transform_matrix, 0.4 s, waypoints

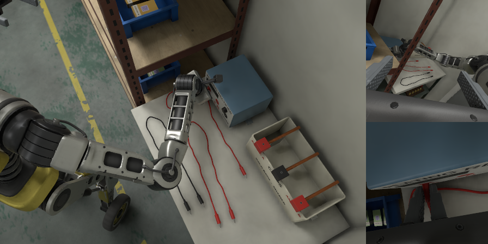R 513 -424 54, 49 -13 -86, -57 -79 -21, 11. L 331 85 395, 8 -99 -7, -94 -9 32, 110. Base. Camera 5 -599 1027, 34 18 -92, 45 -89 -1
right matrix: 0.660 -0.570 0.490 0.513 -0.594 -0.795 -0.125 -0.424 0.461 -0.208 -0.863 0.054; gripper: 0.011
left matrix: 0.323 -0.943 0.076 0.331 -0.042 -0.094 -0.995 0.085 0.945 0.318 -0.070 0.395; gripper: 0.110
base: 0.000 0.000 0.000

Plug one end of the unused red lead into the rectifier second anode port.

right matrix: 0.660 -0.570 0.489 0.511 -0.594 -0.795 -0.125 -0.422 0.460 -0.208 -0.863 0.055; gripper: 0.026
left matrix: 0.323 -0.943 0.076 0.330 -0.042 -0.094 -0.995 0.085 0.946 0.318 -0.070 0.395
